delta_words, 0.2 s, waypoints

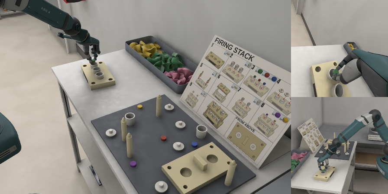R -250 616 1163, 1 100 1, 53 -1 85, 8, tips 15 29 125, 16 59 126, 7 45 65. Base. Camera 688, 0 59 81, 100 0 0

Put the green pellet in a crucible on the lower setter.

R right 1 down 6 away 1 tipaway 0 close 8t501507498i501493498m500500500 B500500500
